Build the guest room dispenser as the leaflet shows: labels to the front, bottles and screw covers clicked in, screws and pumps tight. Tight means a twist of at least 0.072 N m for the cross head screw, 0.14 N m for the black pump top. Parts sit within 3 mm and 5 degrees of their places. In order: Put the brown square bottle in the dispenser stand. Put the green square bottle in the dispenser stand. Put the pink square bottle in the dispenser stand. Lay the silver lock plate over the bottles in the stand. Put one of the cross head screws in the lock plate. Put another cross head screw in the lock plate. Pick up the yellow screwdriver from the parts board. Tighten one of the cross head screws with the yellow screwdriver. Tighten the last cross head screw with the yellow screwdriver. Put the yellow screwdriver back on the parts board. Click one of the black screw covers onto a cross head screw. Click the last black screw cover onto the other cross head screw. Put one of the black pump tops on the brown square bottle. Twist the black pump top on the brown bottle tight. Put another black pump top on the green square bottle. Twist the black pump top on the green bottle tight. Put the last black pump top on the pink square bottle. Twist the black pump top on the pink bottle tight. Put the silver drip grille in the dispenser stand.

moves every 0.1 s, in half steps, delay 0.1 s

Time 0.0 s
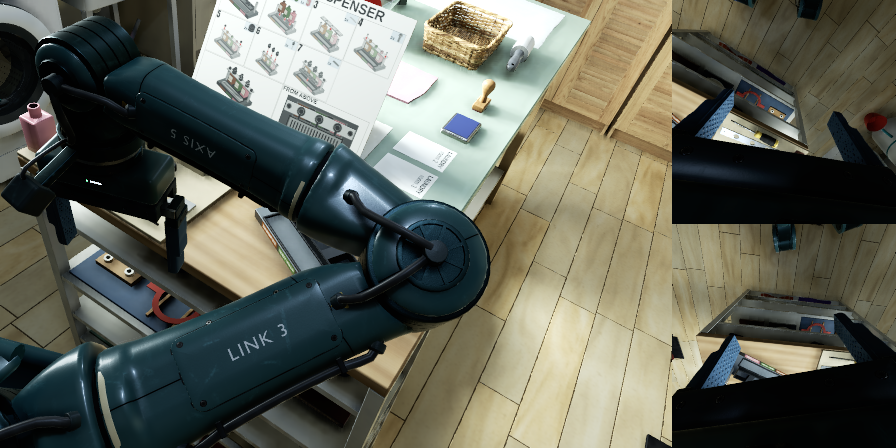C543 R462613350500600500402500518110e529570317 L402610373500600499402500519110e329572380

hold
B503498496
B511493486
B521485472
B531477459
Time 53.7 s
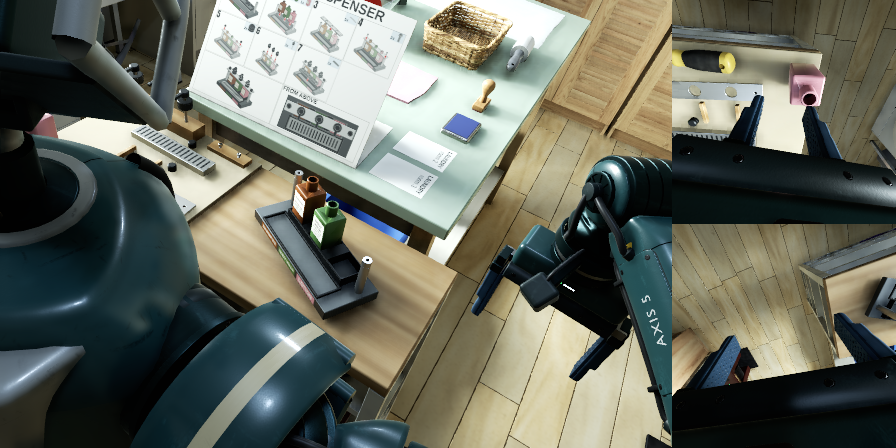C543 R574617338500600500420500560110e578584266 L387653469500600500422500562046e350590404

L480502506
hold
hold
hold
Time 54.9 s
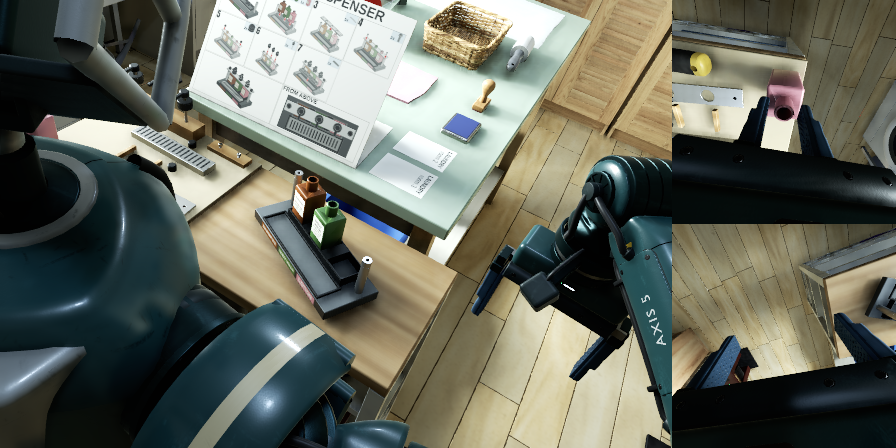C543 R575617338500600500420500560110e579585266 L382660470500600500419500559034e350591404

L500502500
hold
L500500500500500500466
hold
L500500500
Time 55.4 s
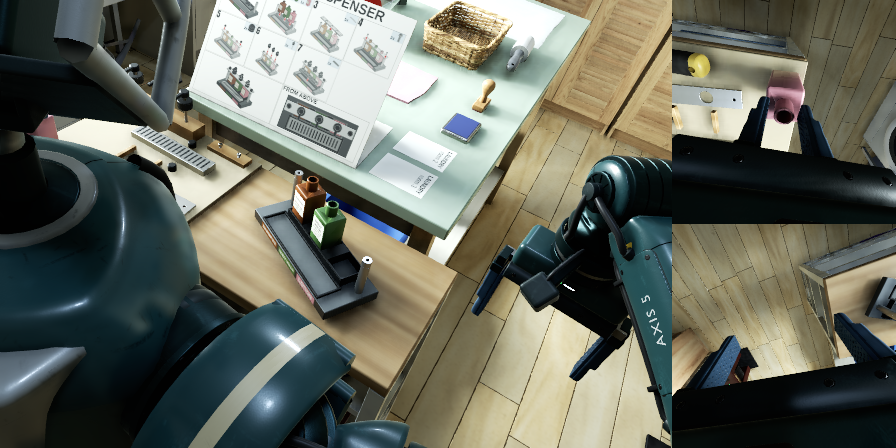C543 R575617338500600500420500560110e579585266 L382660470500600500419500559027e350591404

hold
hold
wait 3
L502494498
L508486496500504500500
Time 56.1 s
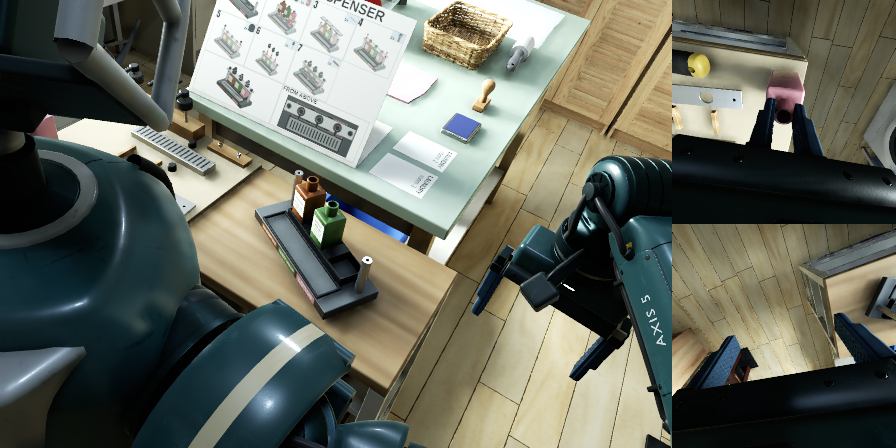C543 R575617338500600500420500560110e579585266 L382660470500600500419500559020e350591404

L524476490502516500500
L544468484502530500500
L568460473500546500500
L586458465500560500500
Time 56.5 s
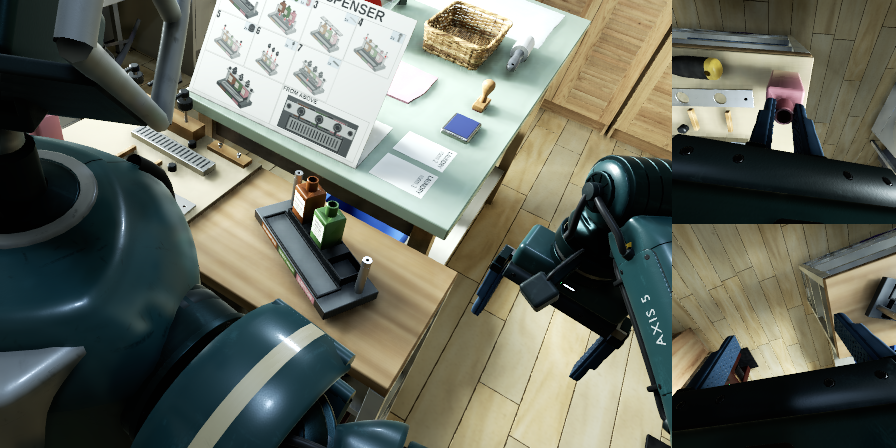C543 R575617338500600500420500560110e579585266 L387656468500600501426500567020e349590403

L598462459500568500500
L604468457500572500500
L608472455498574500500
L608476455500574500500
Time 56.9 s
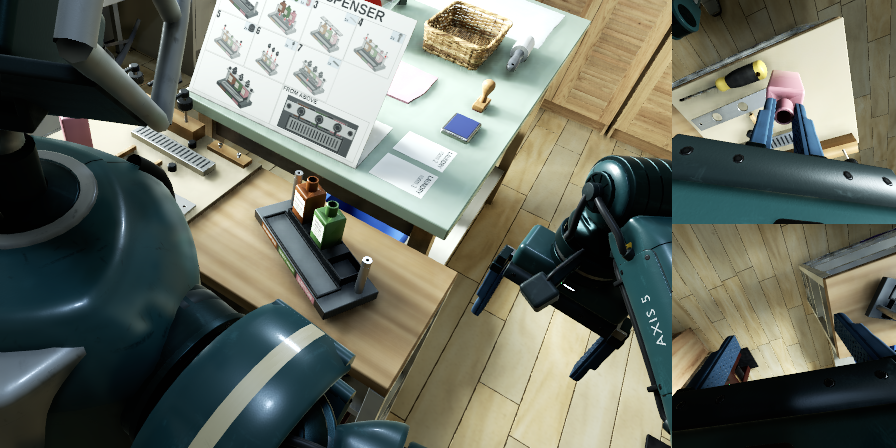C543 R575617338500600500420500560110e579585266 L406648461500600500464500593020e352591408

L608478455500574500500
Re500502500 L608480455500574500500e554504554
L608480455500574500500e564500558
Re498492498 L608478457500574500500
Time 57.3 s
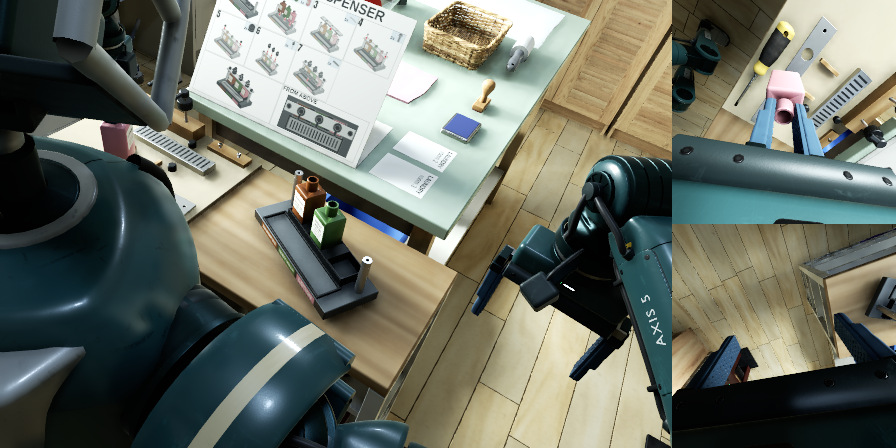C543 R575617338500600500420500560110e579585266 L432642450500600500524500597020e365593421

L608480455500576500500
L608478455500574500500
L608478455500574500500
L608478455498574500500
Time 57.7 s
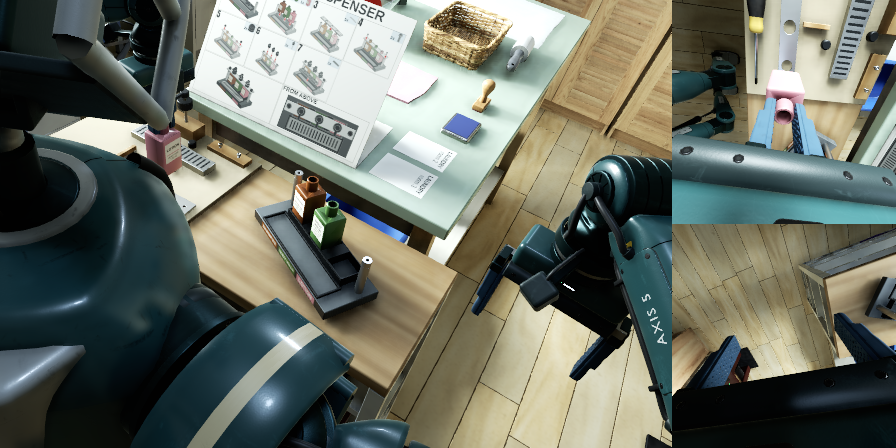C543 R574617338500600500420500560110e578584266 L451639442500600500566500575020e378594430

L608478455498574498500
L608478455500574498500e608488527
L608480457502574498500
L608480455502576500500
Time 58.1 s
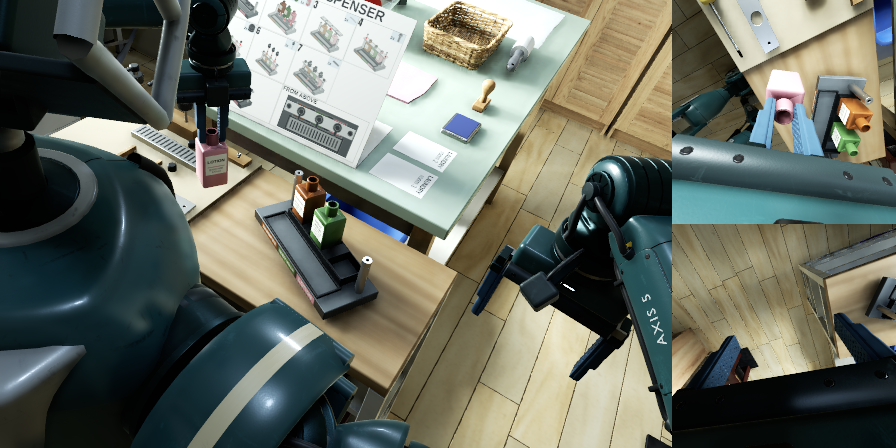C543 R575617338500600500420500560110e578584266 L474634433500600499595501530020e400593437

L608478455500574500500
L608478457500574500500
L606480457500574498500
L604484457500572498500e602482475
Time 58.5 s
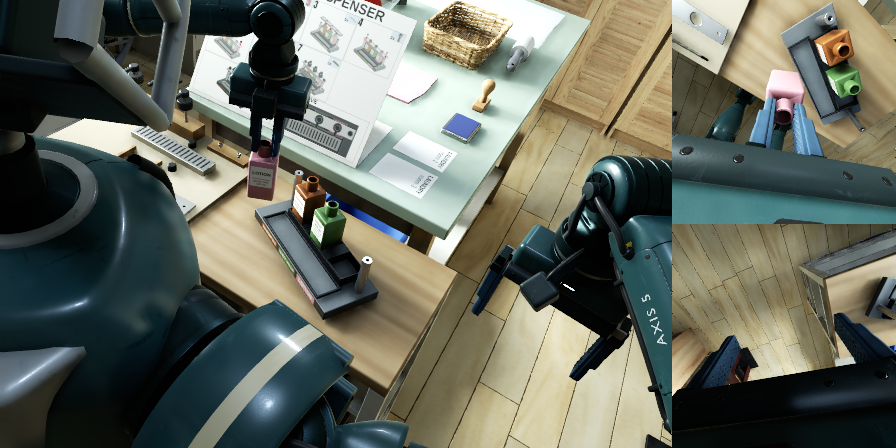C543 R575617338500600500420500560110e578584266 L497629424499600499597501477020e425591438

L602488459502570498500
L598492461502568500500
L594502463500564500500
L586512467500558498500
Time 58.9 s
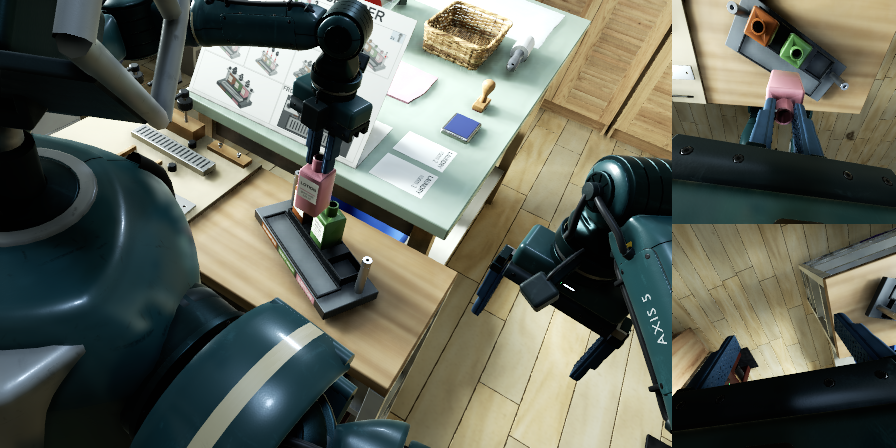C543 R575617338500600500420500560110e578584266 L518627416498600500573501432020e447588431

L568528473502546498500
L550546482502534498500
L528564492500520498500
L512574498
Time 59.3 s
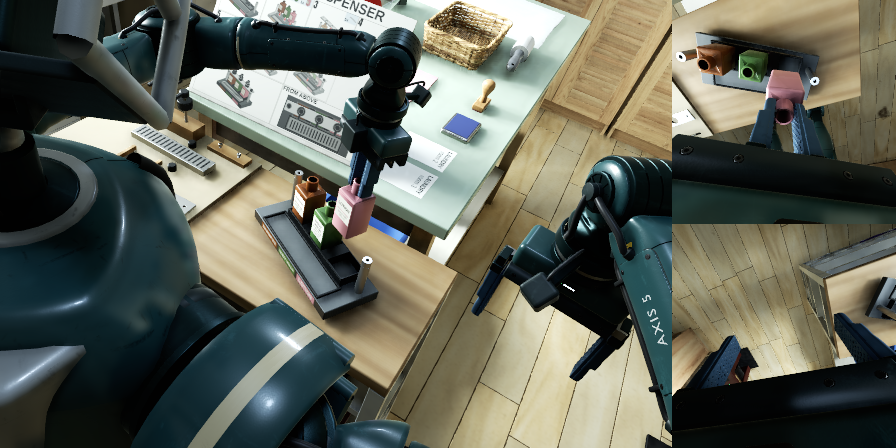C543 R575617338500600500420500560110e578584266 L532632410498600501546501411020e460589423

L502568502e498532502
L498558500e498524502
L498538500e498514502
L500524500
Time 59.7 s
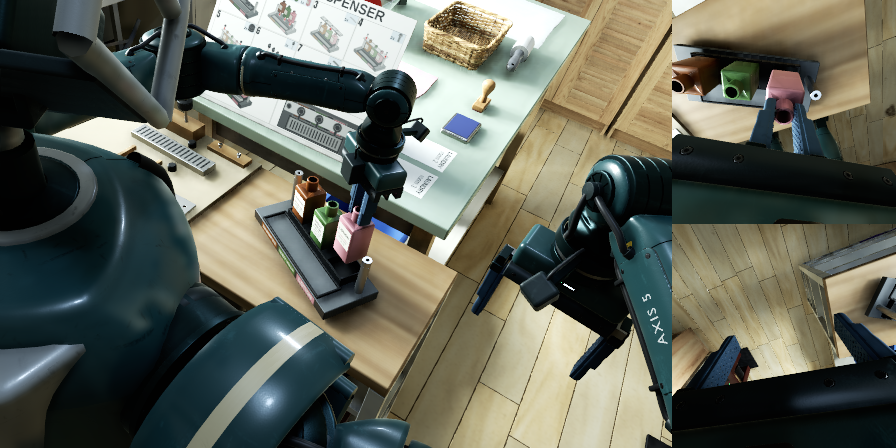C543 R575617338500600500420500560110e578584266 L534646409499600500542501409020e461596423

L500510502500500500500
hold
L500500500
hold
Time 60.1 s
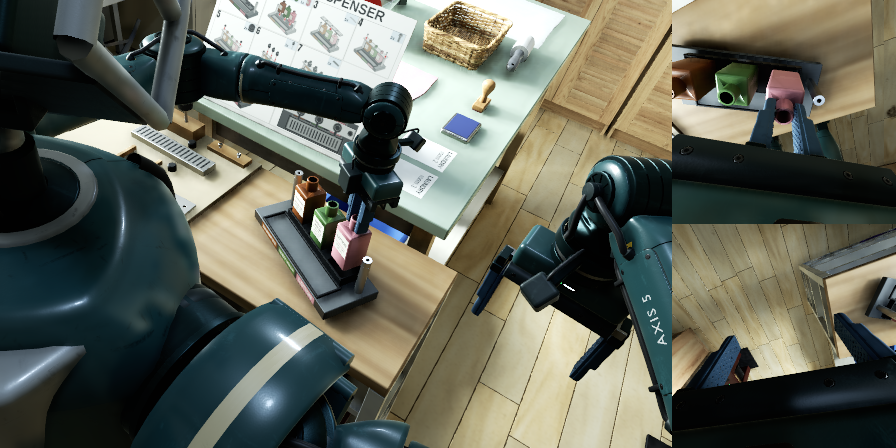C543 R575617338500600500420500560110e578584266 L534649409499600500542501409020e461597423

hold
L500502498
L500508498
L500518498500500502500
L500526498
L500528500
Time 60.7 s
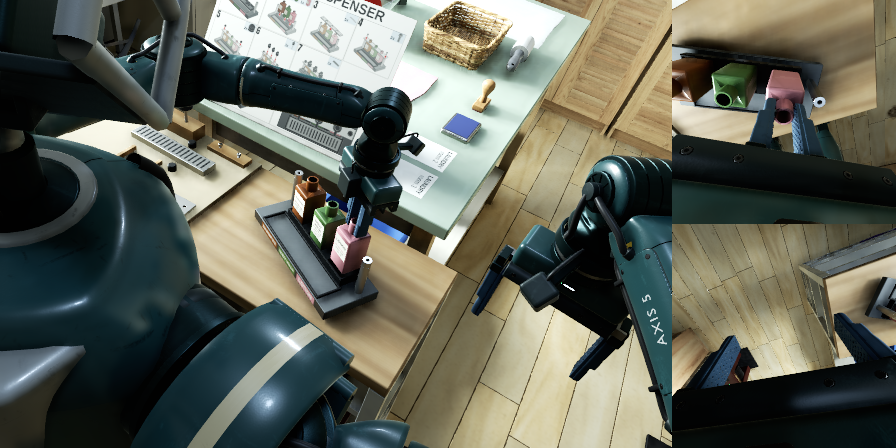C543 R575617338500600500420500560110e578584266 L534652409498600500542501409020e461598423

L498526500
L498524500
L500522500
L500520500
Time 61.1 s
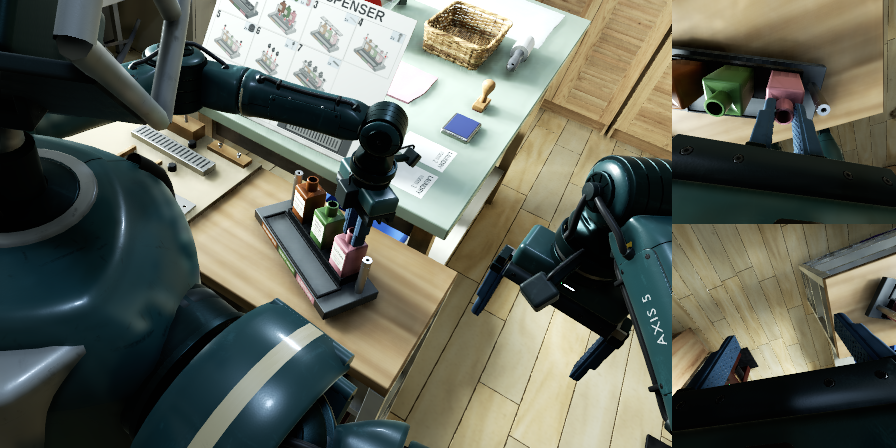C543 R574617338500600500420500560110e578584266 L534656409498600500542501409020e461601422

L500528500
hold
L498526500
hold
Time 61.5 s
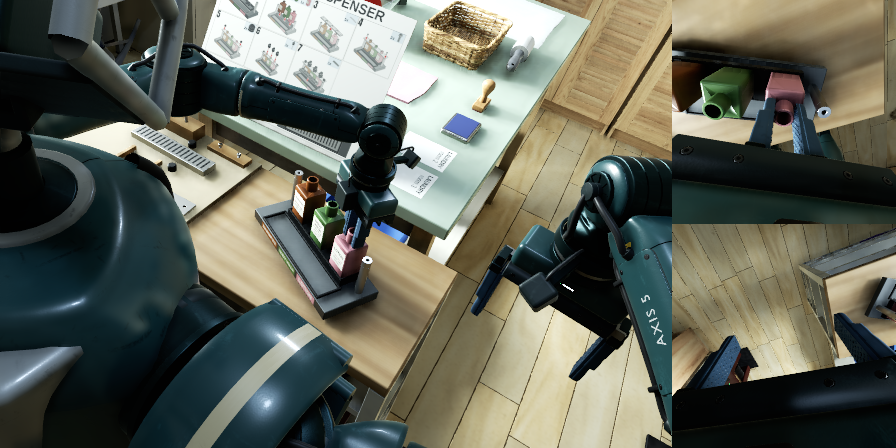C543 R574617338500600500420500560110e578584266 L534657409499600500542501409021e461602422

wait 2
L498504500
L498490500
L498488498
hold
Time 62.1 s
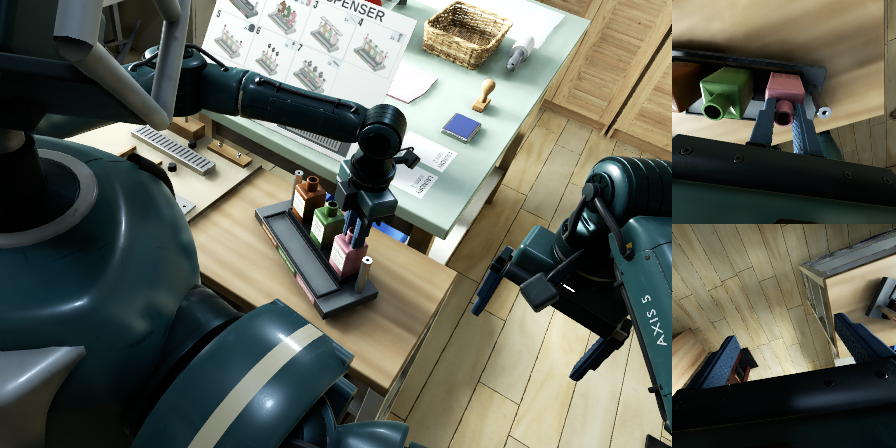C543 R575617338500600500420500560110e578584266 L534658409499600500542501409020e461602422

L500490498
L500492500
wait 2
L500496500
L500500500500498500516
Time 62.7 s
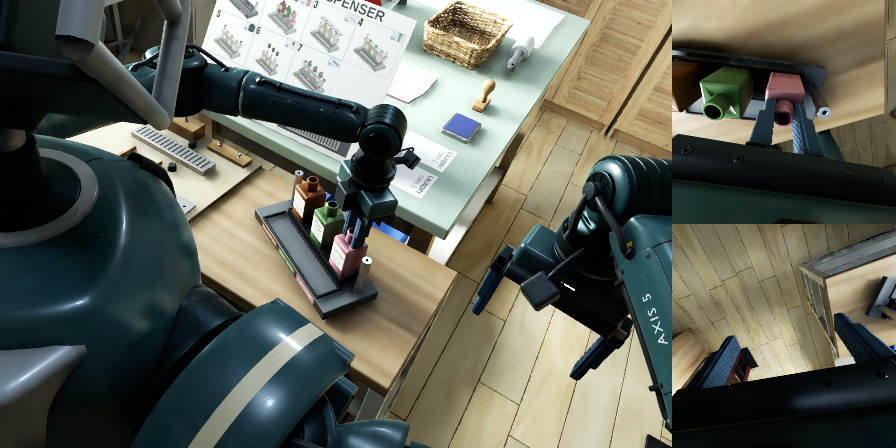C543 R575617338500600500420500560110e578584266 L534658409498600500542501409020e461602422

hold
hold
hold
hold
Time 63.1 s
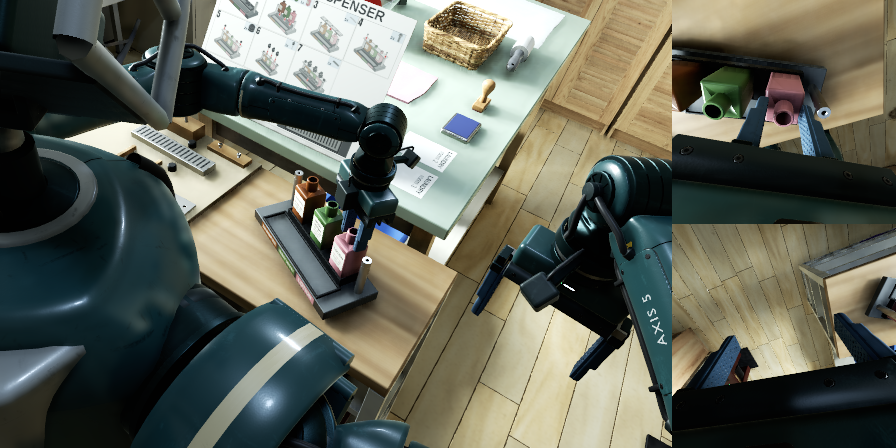C543 R575617338500600500420500560110e578584266 L534657409498600500543501410036e461602422

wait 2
L500496500
L498488500
L494474502500498500500
L486464506500492500520
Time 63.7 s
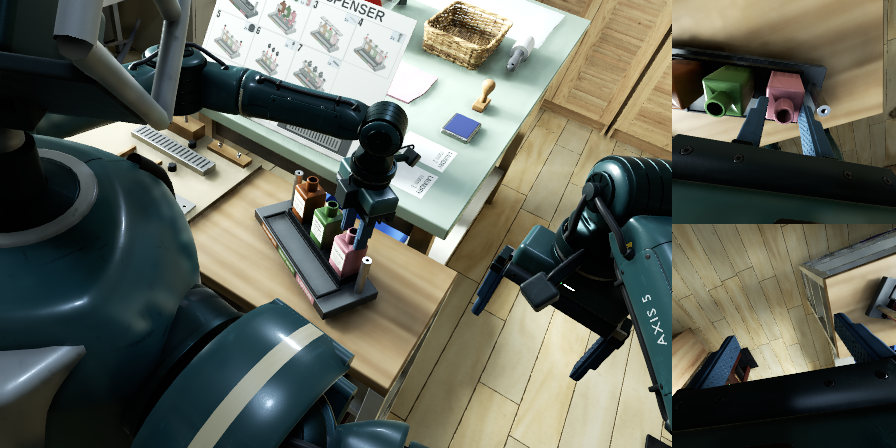C543 R575617338500600500420500560110e578584266 L534656409498600500543501410036e461601422

L468462514500478500500
L448468522500464500500e450484534
L426486533500448500500e430494543
L408504541498438500500e408504547
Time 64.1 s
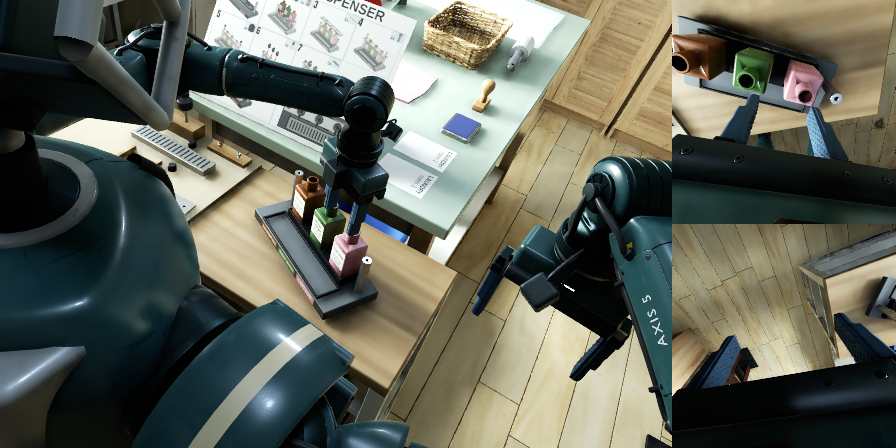C543 R575617338500600500420500560110e578584266 L526649412499600500559501419056e455598427

L398520545498432500500
L398528547498430500500
L398532547500428500500
L398534545500430500500
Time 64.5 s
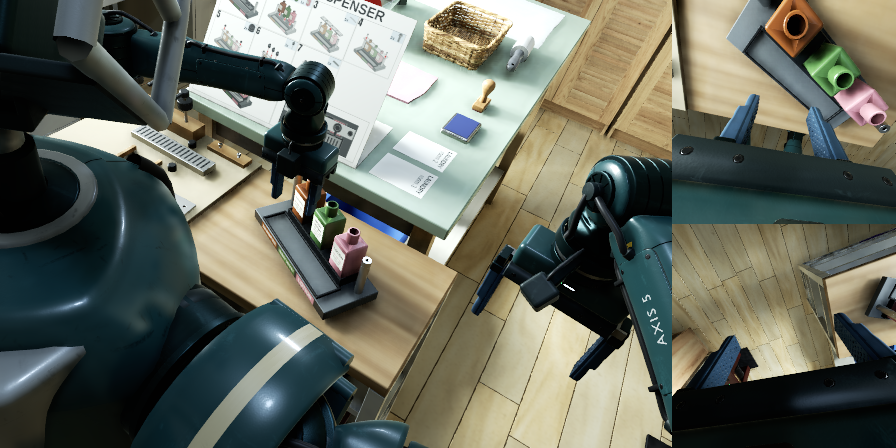C543 R575617338500600500420500560110e578584266 L505653422500600499590500457056e434601435

L396534545500430500500
L396534547498430500500
L396534547498428500500
L398534547498428502500
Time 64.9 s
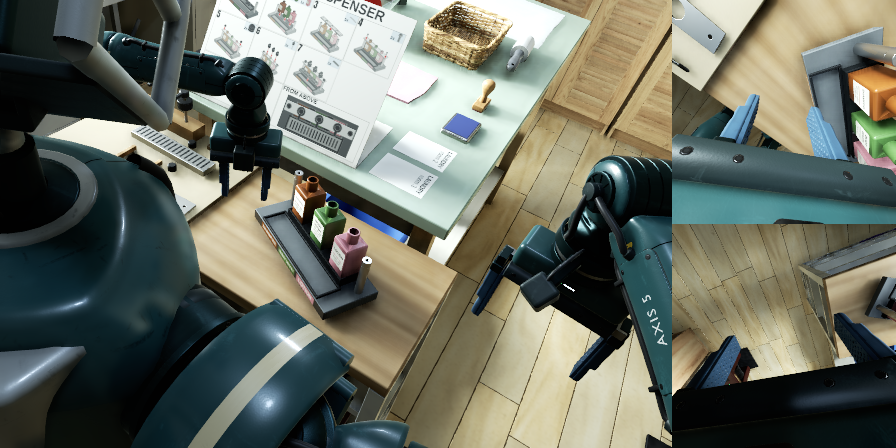C543 R575617338500600500420500560110e578584266 L483660431501600499600499507056e411605438

L398534547500430502500e400498481
L396534547500430502500e402494475
L396534545500430500500e410490471
L402534545500432500500
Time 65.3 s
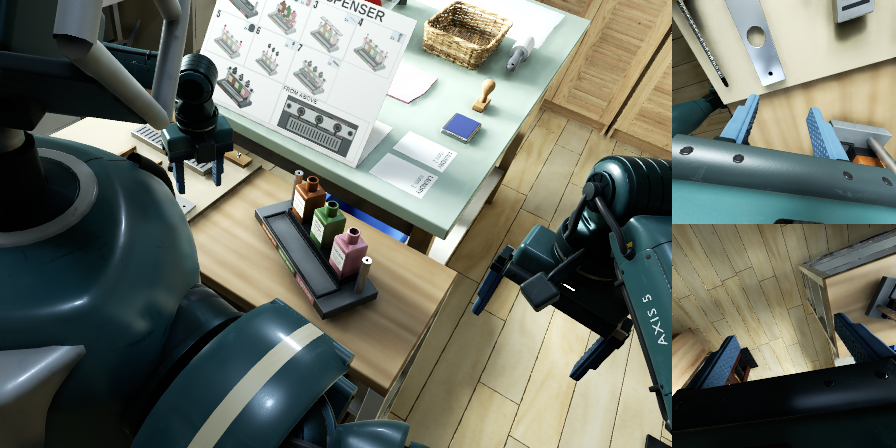C543 R575617338500600500420500560110e578584266 L462667440500600499584500555056e390605433

L410530541500438500500
L424524535500446500500
L446518524500462500500
L466512516500476502500
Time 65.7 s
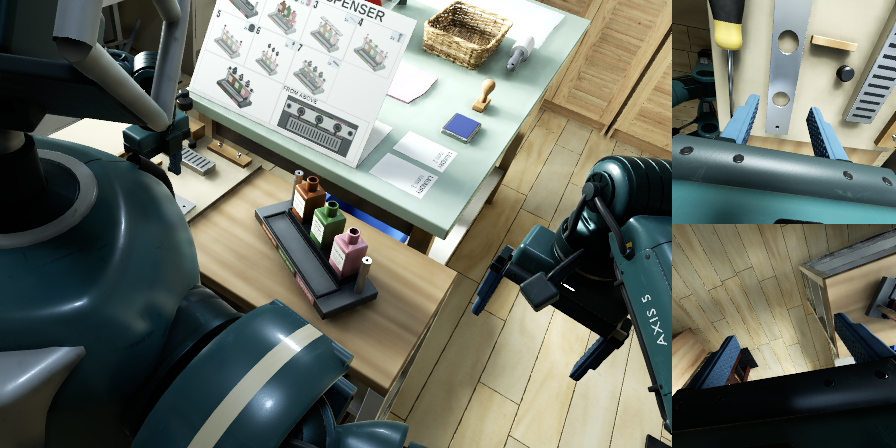C543 R574617338500600500420500560110e578584266 L443673449501600500551500586056e373603426

L482506508
hold
L500500500500500500500
hold
L500500500500500500490
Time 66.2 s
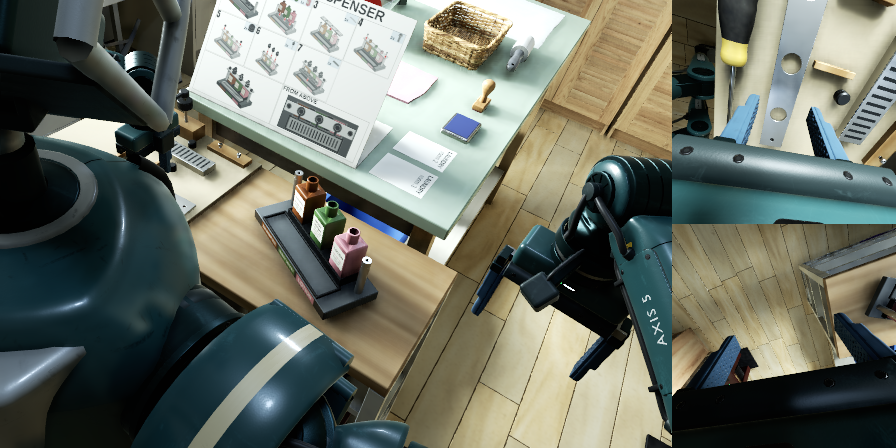C543 R575617338500600500420500560110e578584266 L441674450500600500547500588056e372603425

L500504498
L502510498
L502518496
L502524498
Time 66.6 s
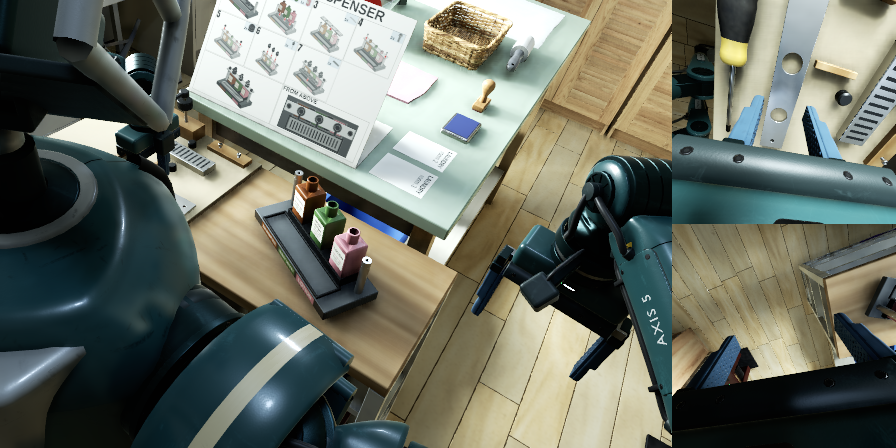C543 R575617338500600500420500560110e578584266 L441675449500600500547500588046e372603425

L502528498
L500526500
L500518500
L500512500
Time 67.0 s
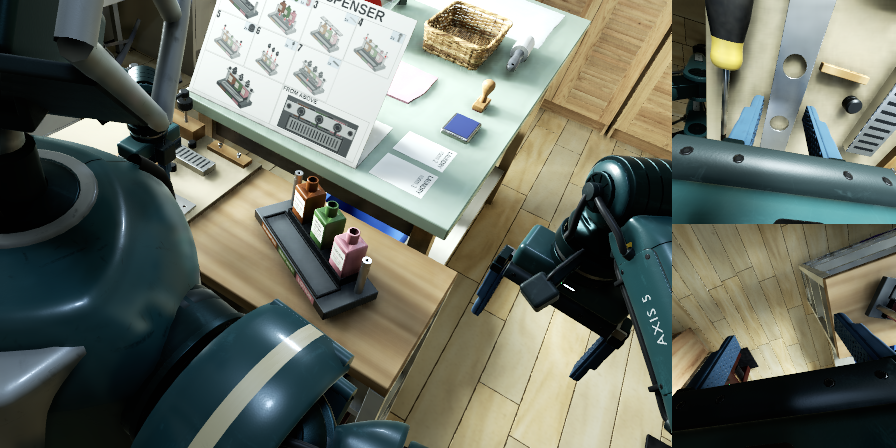C543 R575617338500600500420500560110e578584266 L441681449500600500547500588046e373605426

L500506500
hold
hold
L500500500500500500460
L500500500500500500460
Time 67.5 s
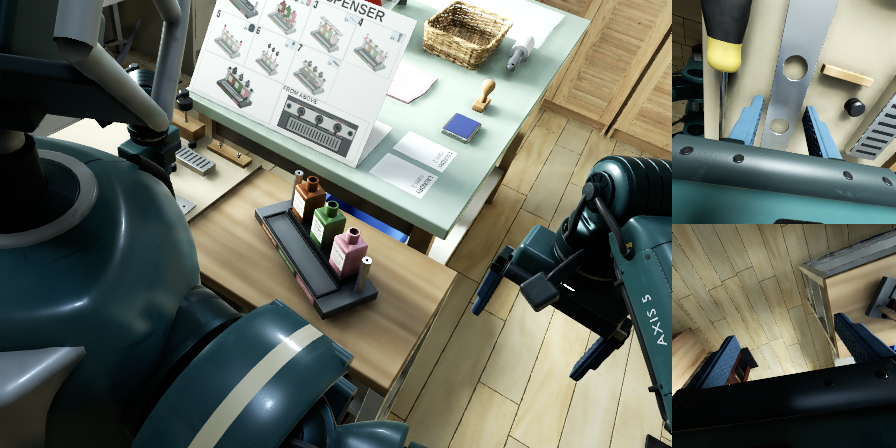C543 R575617338500600500420500560110e578584266 L441682449500600500547500588046e373605426

L500500500500500500460
hold
hold
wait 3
L500492500
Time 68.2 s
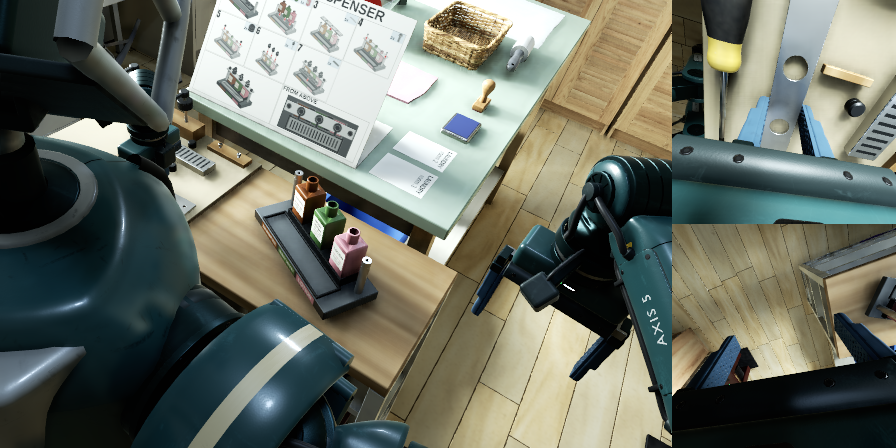C543 R575617338500600500420500560110e578584266 L441682449500600500547500588035e373605426

L502482500
L506464498
L514450494502502500500
L532440488500506500500
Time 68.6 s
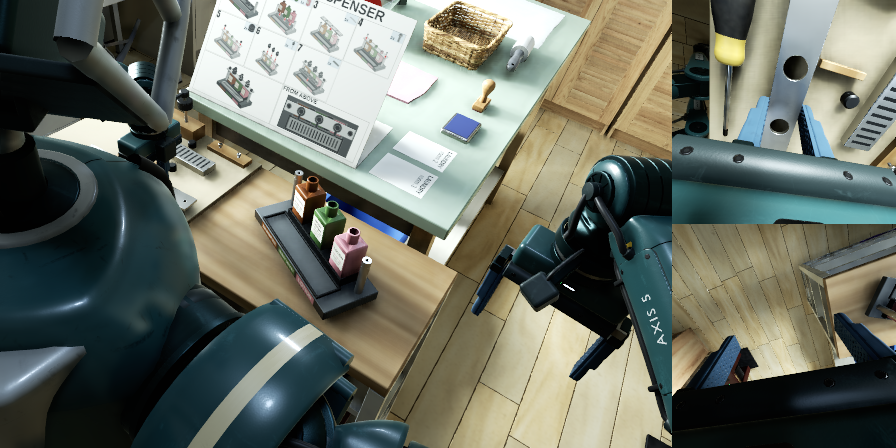C543 R575617338500600500420500560110e578584266 L443675448500600500547500588035e373604426

L552440480500510500500
L576450469500514500500
L588462463500516502500e574502535
L598466461500516502500
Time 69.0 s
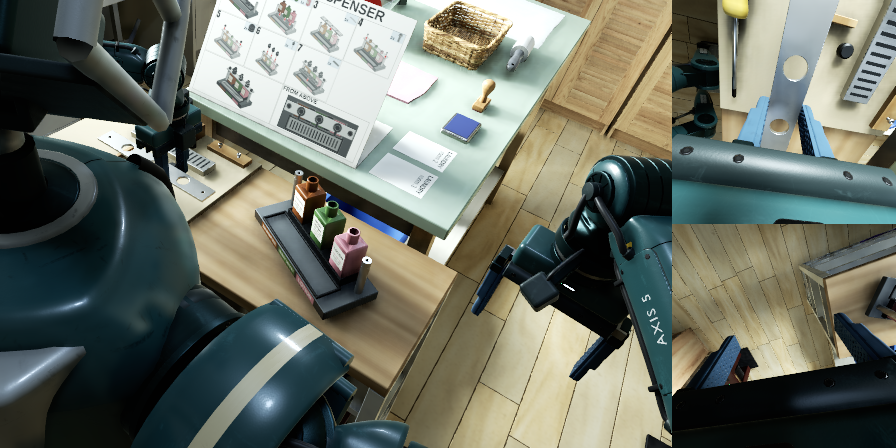C543 R575617338500600500420500560110e578584266 L454666444500600500554500584035e378604429

L600468461500516500500
L600468459500518500500
L600468459500518500500
L602468459500518500500
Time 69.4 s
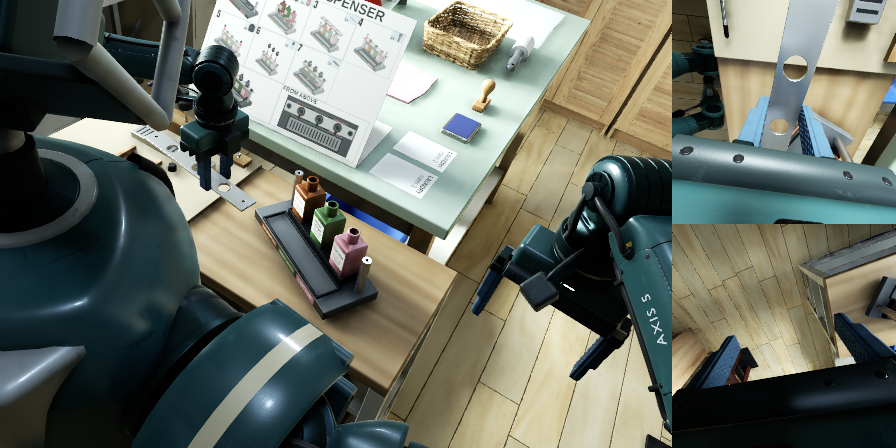C543 R574617338500600500420500560110e578584266 L475659436499600500564500577035e397605436

L600470459500516500500
L600468459500516498500e602484501
L600470459500516498500
L602472461500518500500
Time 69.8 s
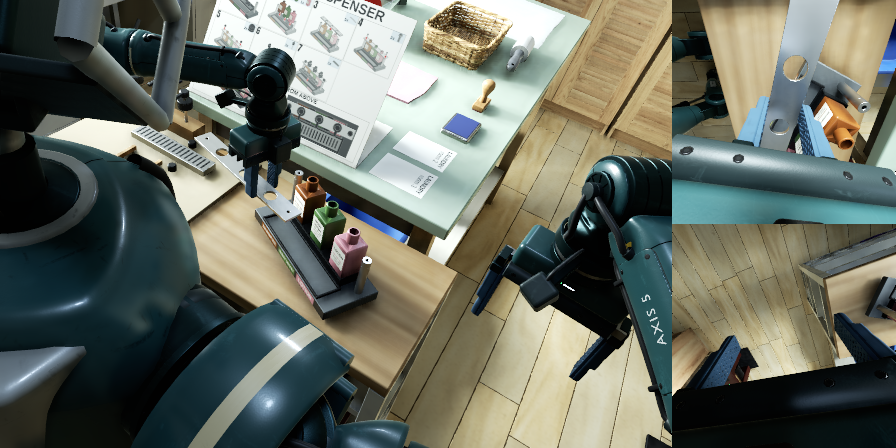C543 R575617338500600500420500560110e578584266 L496652428500600500572500569035e419603438

L604478459500518500500
L604484457500518500500
L600492459500518500500
L584500467500514500500
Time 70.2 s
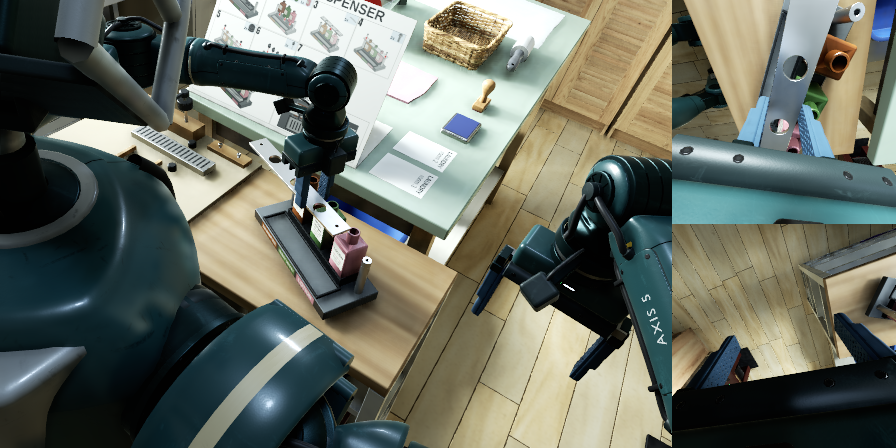C543 R575617338500600500420500560110e578584266 L517648419499600499581502559035e442601433

L566506475502510498500
L540508486502506498500
L520508492
L506506498500502500500
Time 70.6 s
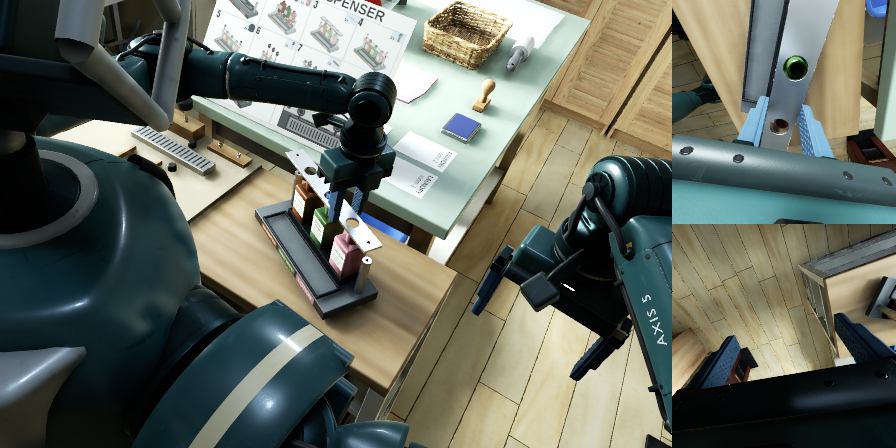C543 R575617338500600500420500560110e578584266 L529649414499600500585501553035e455600426

hold
L500500500
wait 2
L502502500
L502504500
L502508500
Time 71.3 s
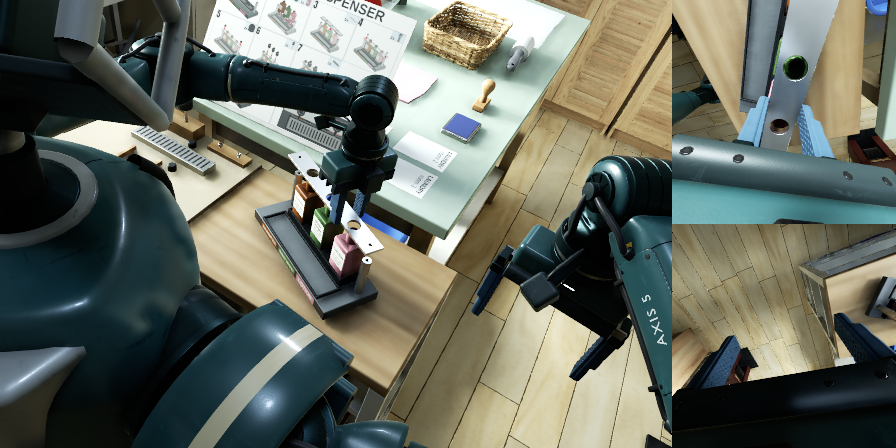C543 R575617338500600500420500560110e578584266 L530650414499600499585501553035e456601426

L502510498500500498500
L502514498
L500518500
L500522502
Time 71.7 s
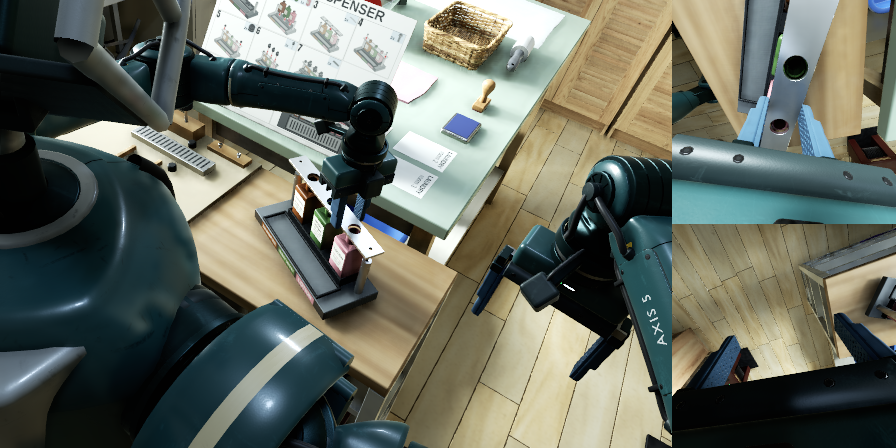C543 R575617338500600500420500560110e578584266 L530653414500600499585500553035e456602425

L500524500e498504500
L500520500
L500512500
L500506500
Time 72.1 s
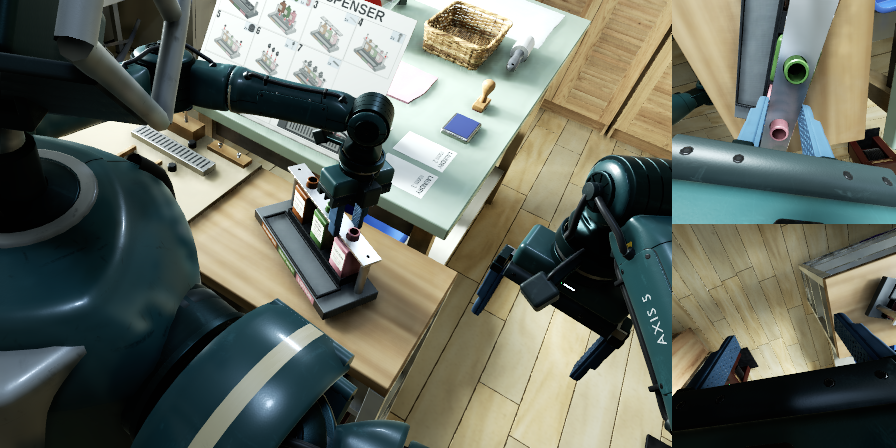C543 R575617338500600500420500560110e578584266 L530657414500600499585500553035e456604425

hold
L500502500
hold
L500502500500500500515
hold
L500500500
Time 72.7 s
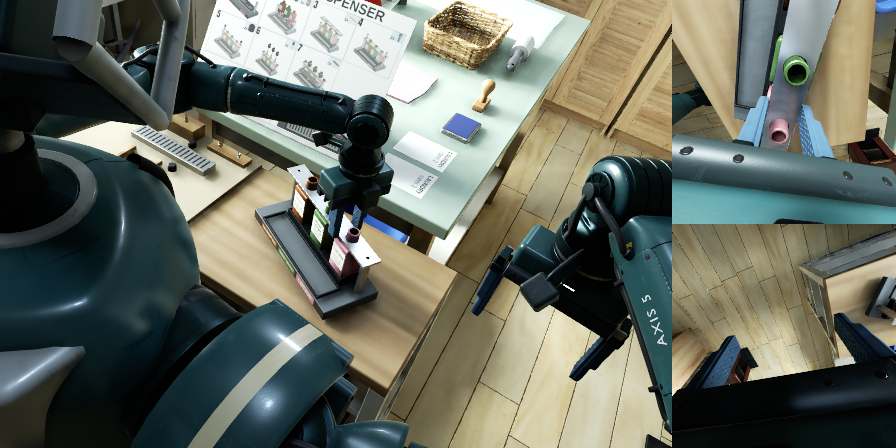C543 R575617338500600500420500560110e578584266 L530658414500600500585500553036e456604425

hold
hold
hold
hold
L500494500
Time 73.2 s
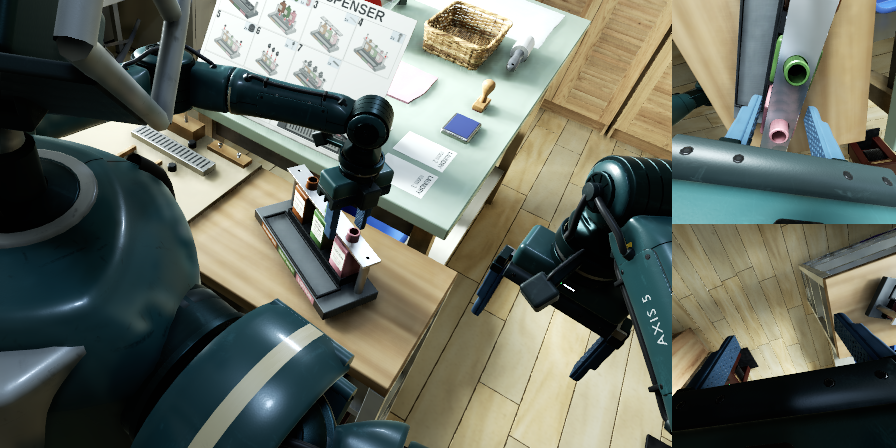C543 R575617338500600500420500560110e578584266 L530658414500600500585500553050e456604425

L500484502500498500500
L494472508500492500500
L486464518500484500481
L470466538500468500500
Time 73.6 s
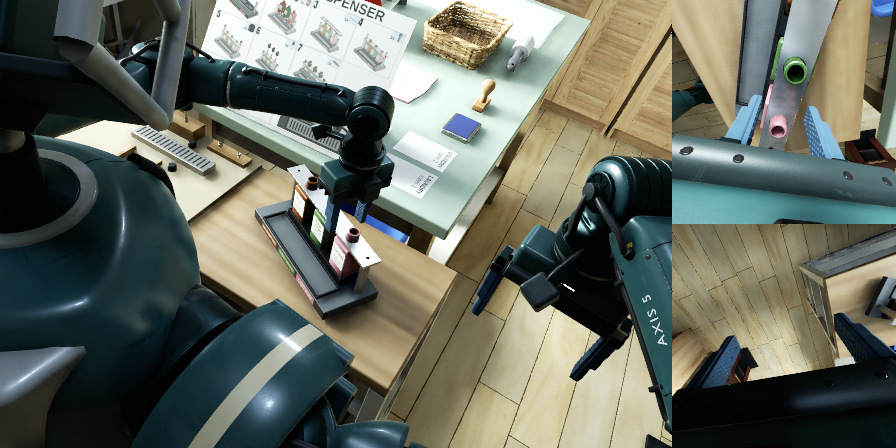C543 R575617338500600500420500560110e578584266 L530654415500600500583500556050e456603426

L456472556500450500500
L443484574498434500500
L435494584498426500500
L433500589498422500500e428496529
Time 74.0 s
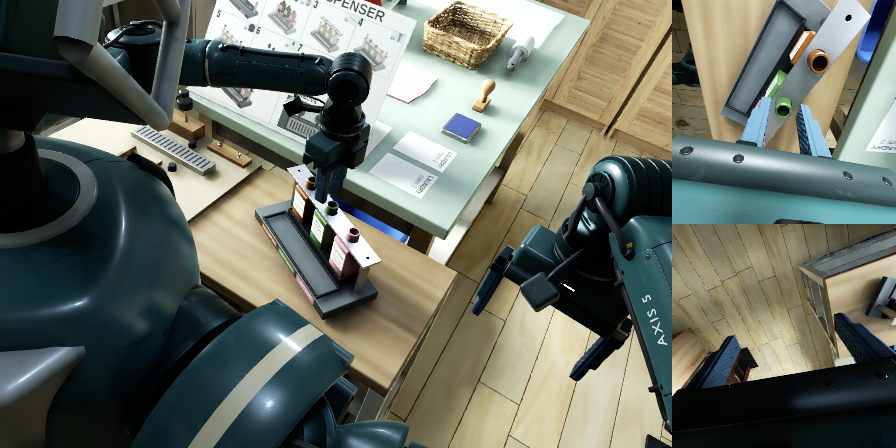C543 R575617338500600500420500560110e578584266 L520649428500600499556500583031e447601431

L433502587500424500500e434498522
L433504589500422500500e438502518
L431512589500422502500e442504514
L433518589500422500500
